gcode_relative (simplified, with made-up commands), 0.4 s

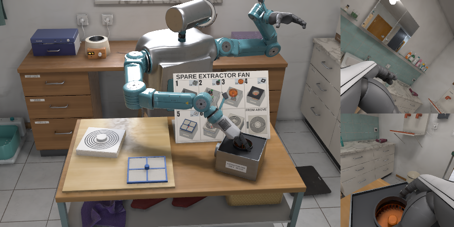R 687 -43 986, 3 58 -81, 100 -7 -1, 47, tips 15 8 125, 15 95 126, 6 45 63. L 404 389 1309, 91 -40 -11, -41 -91 -5, 96, tips 15 12 123, 21 -106 124, 4 -106 125. Base. Camera 1605 -817 1818, -76 39 -52, 45 89 1

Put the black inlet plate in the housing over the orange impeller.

T1 G91 G1 X0.0 Y0.2 Z-8.7 A0.0 B0.0 C0.0 S32.4
